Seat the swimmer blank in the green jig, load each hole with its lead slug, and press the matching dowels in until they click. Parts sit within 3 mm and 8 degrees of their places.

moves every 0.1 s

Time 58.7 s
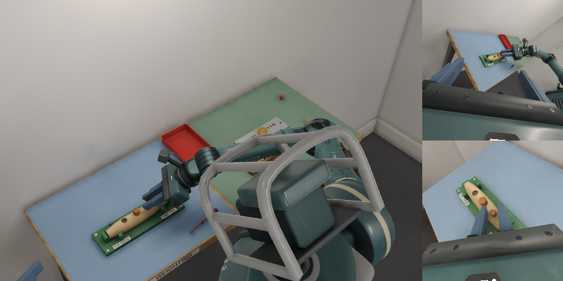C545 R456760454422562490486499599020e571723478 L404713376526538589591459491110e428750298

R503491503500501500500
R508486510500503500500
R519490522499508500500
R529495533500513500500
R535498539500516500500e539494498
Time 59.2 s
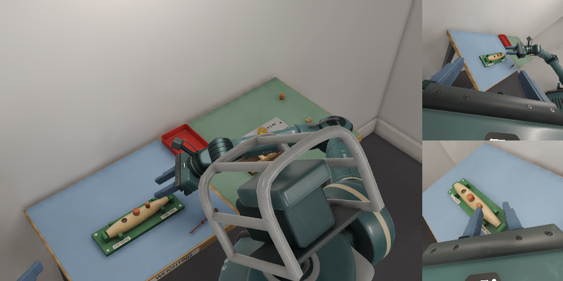C545 R466756465422562501500499600040e580721478 L404713376526538589591459491110e428750298

R536498541500516500500
R537499542500516500500
R537500541500516500500
R538500541500517500500
R538499541500516500500
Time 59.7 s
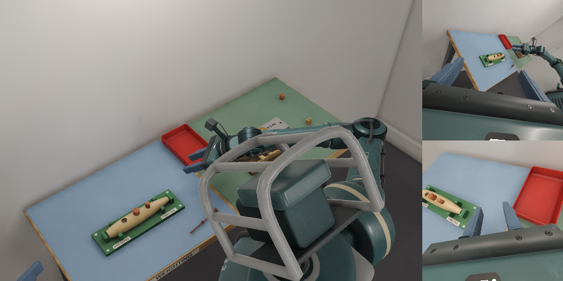C545 R486755487425562524531500595040e601719474 L404713376526538589591459491110e428750298

R537499542500516499500
R537500542500516499500e524492490
R538500541500517500500e524492489
R539500542500517500500e522493489
R539501541500516500500
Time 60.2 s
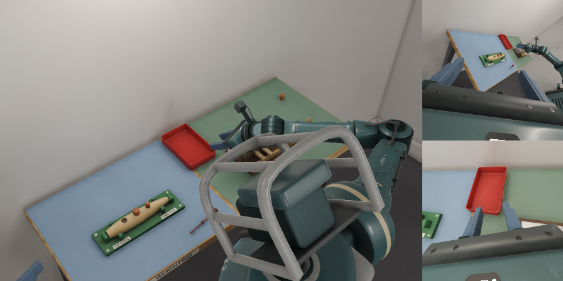C545 R505755507435562543555500583040e614716468 L404713376526538589591459491110e428750298

R539500541500516500500
R539500541500516500500
R539500541500516500500
R539501540500516500500
R539501540500517500500
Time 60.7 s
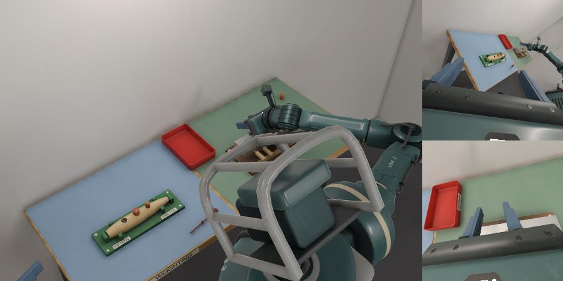C545 R529755531452562562579500561040e621714463 L404713376526538589591459491110e428750298

R539501540500517499500
R539502540500516499500
R540503540500516500500
R540503540501517500500
R540504539501517500500e495500504
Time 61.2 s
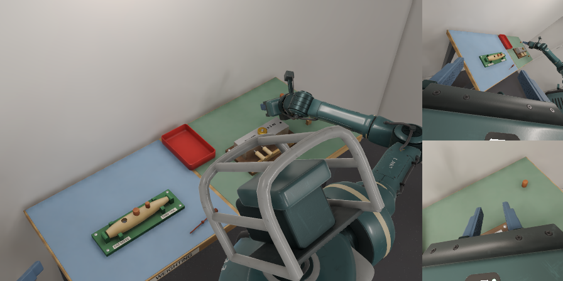C545 R550756552474562574594499534040e622714463 L404713376526538589591459491110e428750298

R538505538500516500500e493500505
R534505536500514500500e490502507
R529508532500512500500e488505508
R516509525500507500500e488503508
R506509517500503500500e488503508
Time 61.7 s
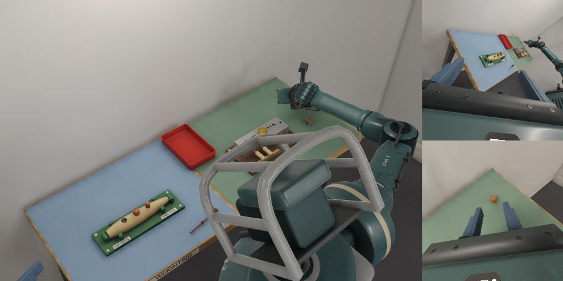C545 R565760568489563577599500514040e617716467 L405713376526538589591459491110e428751298

hold
R500501501
hold
hold
R499506507500500499489
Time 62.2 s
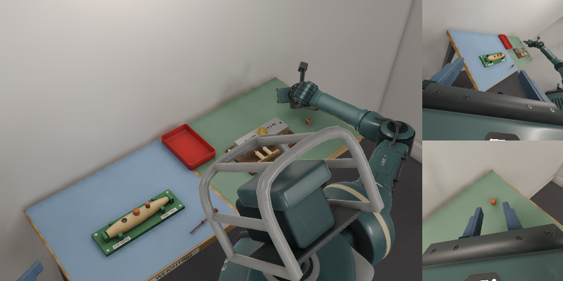C545 R565761569489562577599500514040e615716468 L404713376526538589591459491110e428751298

R498511514
R496514517500500500500
R497514518
R497512516
R498509513
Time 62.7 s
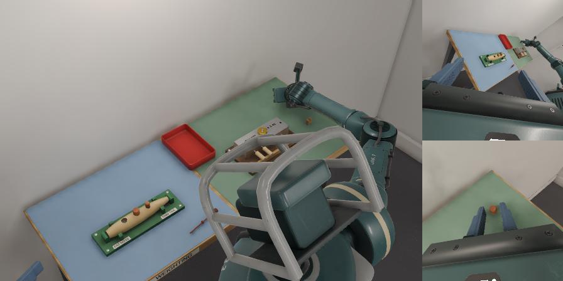C545 R563768579490562577599499514029e607719472 L404713376526538589591459491110e428751298

R499506509
R499504506
hold
hold
hold
R500500500500500500471
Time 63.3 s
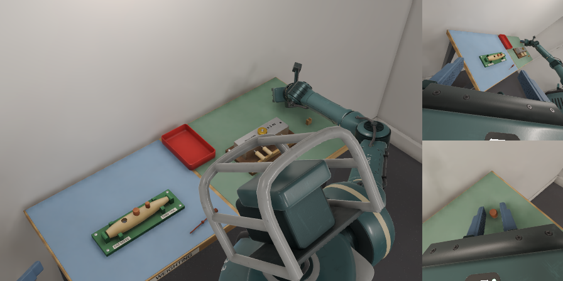C545 R563769581490562578599499514029e603721473 L404713376526538589591459491110e428751298

hold
hold
hold
hold
hold
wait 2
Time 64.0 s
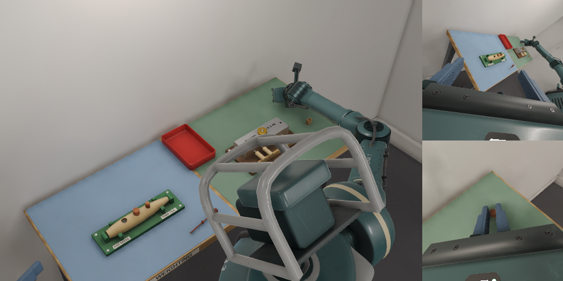C545 R563769581490562578599499514014e603721473 L404713376526538589591459491110e428751298

R500490500
R498479498500499500500
R491468490500494500500
R482462481500488500500
R473466471500484500500
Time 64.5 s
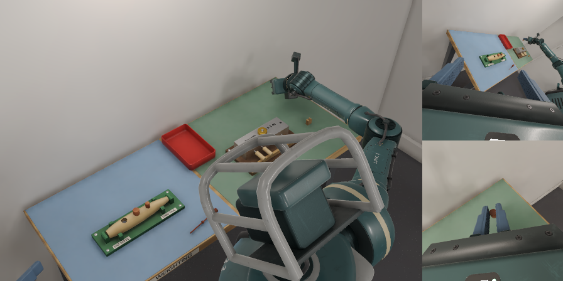C545 R559757577483562576597499522014e608717471 L404713376526538589591459491110e428751298

R465475463500482500500
R461483459500481500500
R460488458500482500500
R459493456500482500500
R459496455499482500500
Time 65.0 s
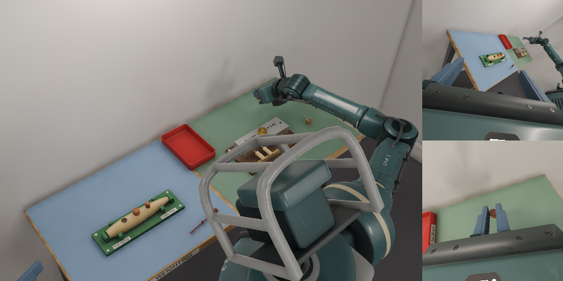C545 R537748553457562566583499556014e616714467 L404713376526538589591459491110e428751298

R460498455499482500500e504495498
R460499455499483500500
R460500455500483501500
R460501454500483501500
R461501455500483500500
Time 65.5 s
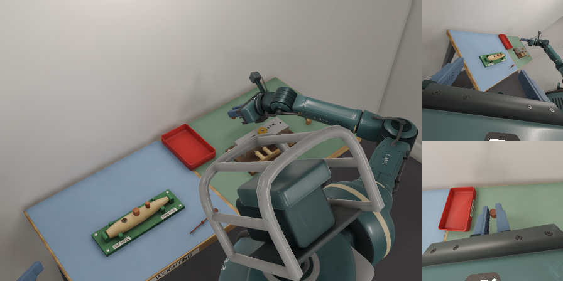C545 R517747531440562550564499577014e616713467 L404713376526538589591459491110e428750298

R460500455500483500500
R461500455500483500500
R461500454499483500500
R461500454499484500500e482502509
R461500455500484500500e478500510
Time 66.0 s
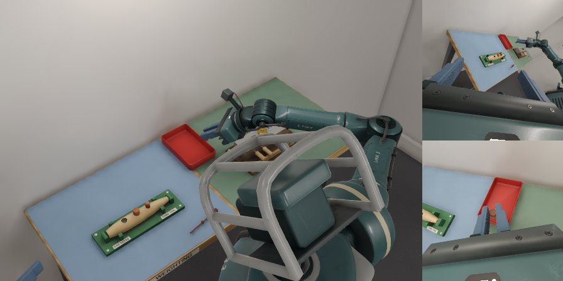C545 R493747505427563527535500594014e608715472 L404713376526538589591459491110e428750298

R462500455500483500500
R463500455500483500500
R463500454500483500500
R462500453500483500500
R462500454500484500500e465501508
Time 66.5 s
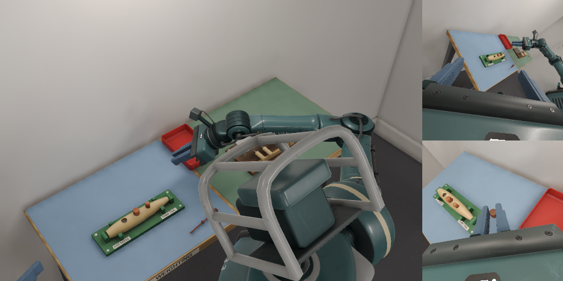C545 R473748480422563503504500600014e592717477 L404713376526538589591459491110e428750298

R463501455499484500500
R463501455500483500500
R464502455500483501500
R464504454500483501500
R465505455500483500500
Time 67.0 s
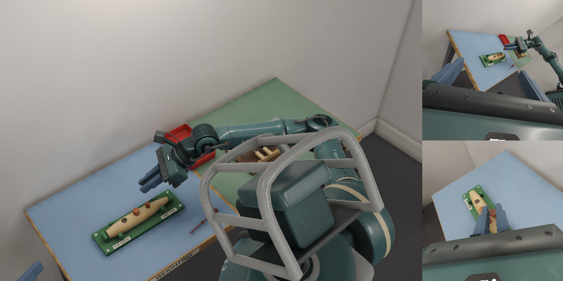C545 R453749456425562479473500596014e570720478 L404713376526538589591459491110e428751298

R467508458500484500500
R471512463500486500500
R481516475500490500500
R490516487500495500500
R496510496
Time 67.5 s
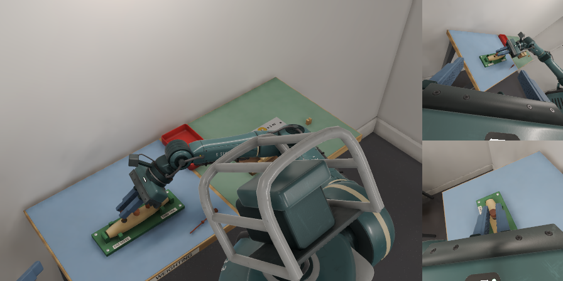C545 R442756442431563465455500589014e554725475 L404713376526538589591459491110e428751298

R499504500
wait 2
R500500500
R501502500
R501504500
hold
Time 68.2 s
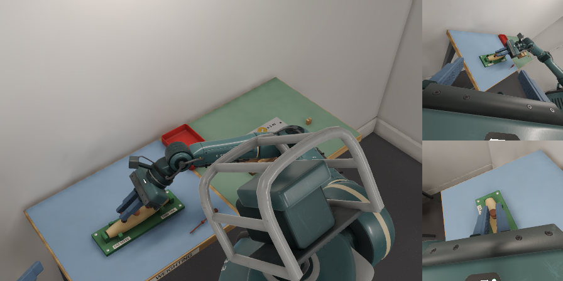C545 R442757442430563465455500589014e554726475 L404713376526538589591459491110e428751298

R500503500
R500505500
R500506500
R500506500
R500506500500499500500
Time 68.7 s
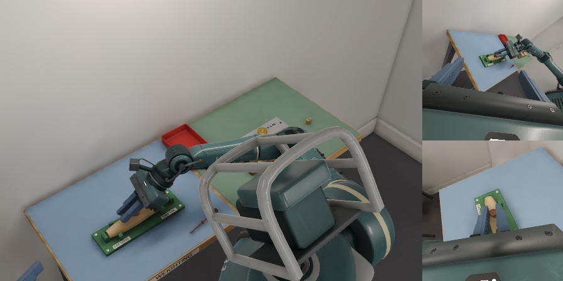C545 R442760442430563465455500589014e554727474 L404713376526538589591459491110e428751298

R500506500
R500506500
R500508500
R500500500
R500500500500500499500
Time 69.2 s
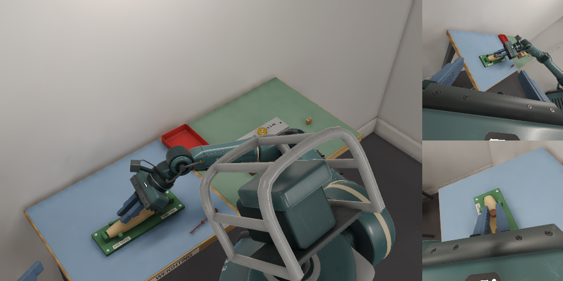C545 R442760442430562464455499589014e554728474 L405713376526538589591459491110e428751298

hold
hold
hold
hold
R500500500500500500510
R500501500500500500509
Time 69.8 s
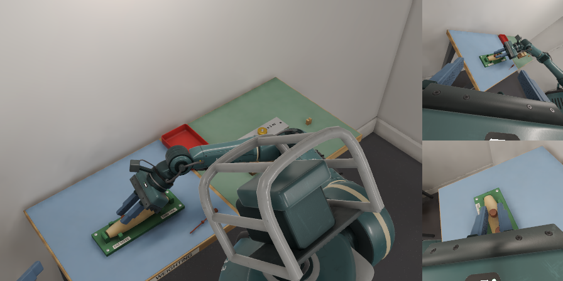C545 R442760442430562465454500589023e554728474 L404713376526538589591459491110e428751298

hold
R500500500
R500498500
R500492500
R500487500
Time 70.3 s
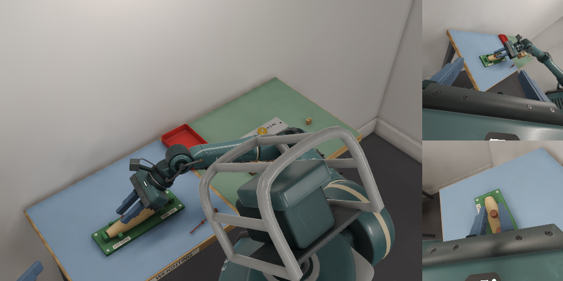C545 R442759442430562464455500589023e554727474 L404713376526538589591459491110e428751298

R501489500
hold
R501499501
R500500501500500500477
hold
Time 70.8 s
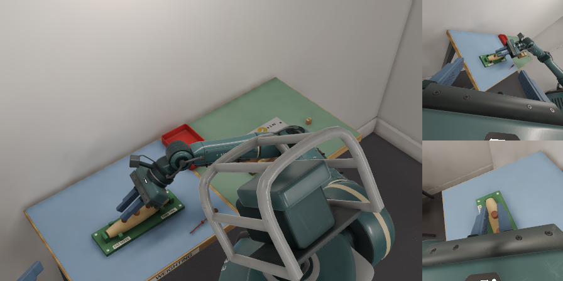C545 R442756442430562464454500589015e554726475 L404713376526538589591459491110e428751298

hold
hold
hold
R500503500
R500506500
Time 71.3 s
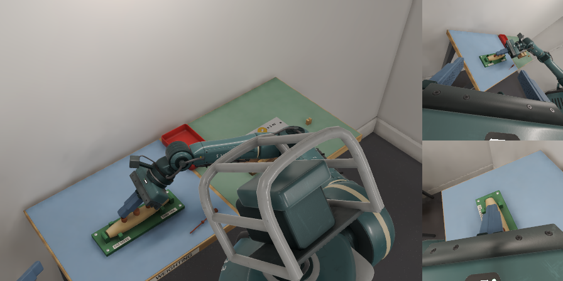C545 R442757442430562464454500589000e554726475 L404713376526538589591459491110e428751298

R501511500
R501514500
R503519501
R503525502
R503527501
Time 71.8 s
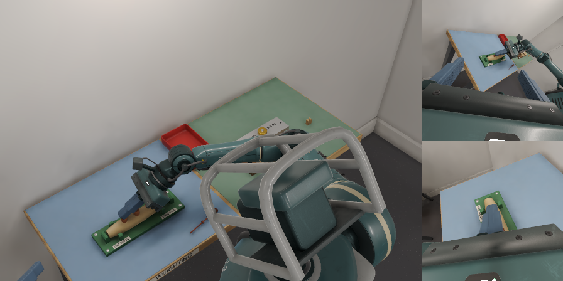C545 R442758442427558464455498589000e555729474 L405713376526538589591459491110e428751298

hold
R504527500
hold
R503527500
R502517499
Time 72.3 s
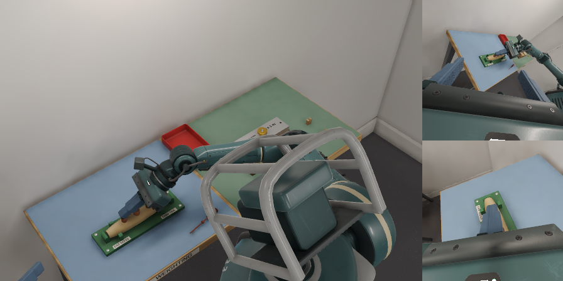C545 R442758442426558464455498589000e556729474 L405713376526538589591459491110e428751298

R501502499
R504493502501500494500
R510490507
R516493512
R518502514
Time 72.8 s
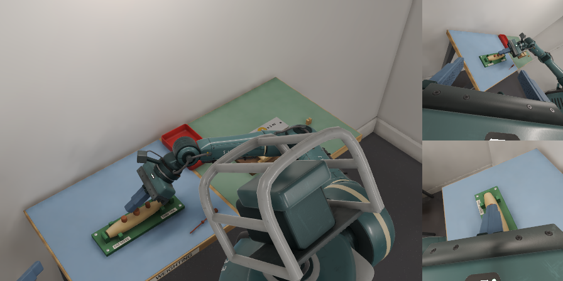C545 R447756446430562465455500589000e559726476 L404713376526538589591459491110e428751298

R512506510
R505507505
R501510501
R501515501
R503520501
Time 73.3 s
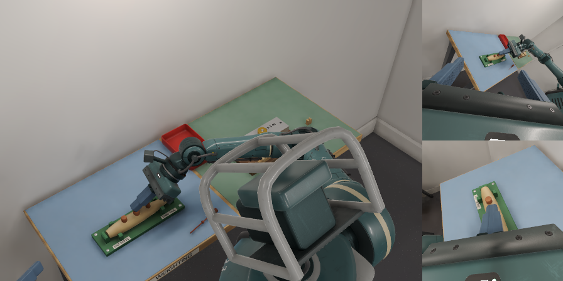C545 R449758448429561465455499589000e562728476 L405713376526538589591459491110e428750298

R504525501
R503528500
hold
R503527499
hold
hold
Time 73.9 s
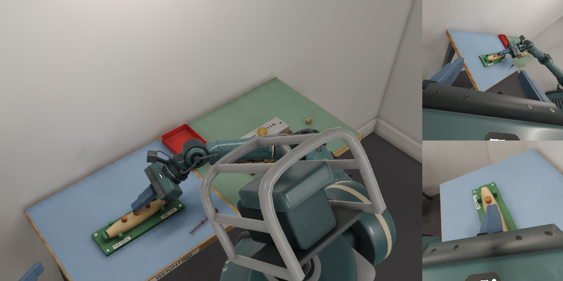C545 R450758448427558465455498589000e564730476 L405713376526538589591459491110e428751298

R502517499
R500502499
R503493502
R509490507
R515493512
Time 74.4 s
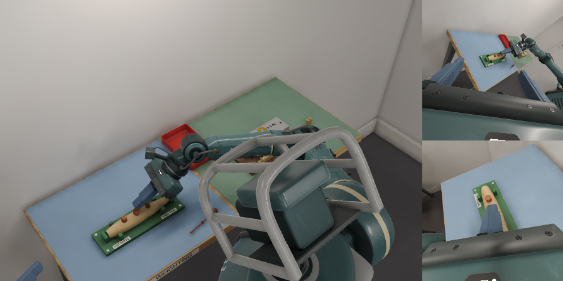C545 R452756449430562465455500589000e564727477 L404713376526538589591459491110e428751298

R516502514
R512507509
R506508504
R502510501e502501500
R501514501
